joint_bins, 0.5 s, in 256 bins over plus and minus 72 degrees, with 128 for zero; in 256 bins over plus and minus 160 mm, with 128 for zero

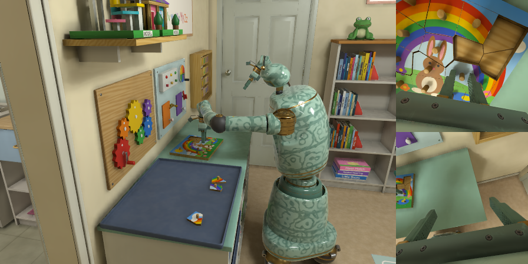R joints 100 96 -23 131 157 -131 88, 391 -397 298, 56 0 -83, 1 -100 0, 110. L joints 108 11 -87 78 124 -113 105, 597 25 33, 1 2 -100, 1 -100 -2, 26. Torso joints 130. Base. Camera 214 1615 686, 24 -91 -34, -97 -25 -1

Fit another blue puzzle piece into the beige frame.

128 128 128 128 128 128 128 255 135 139 131 142 139 120 119 61 128 128 128 128
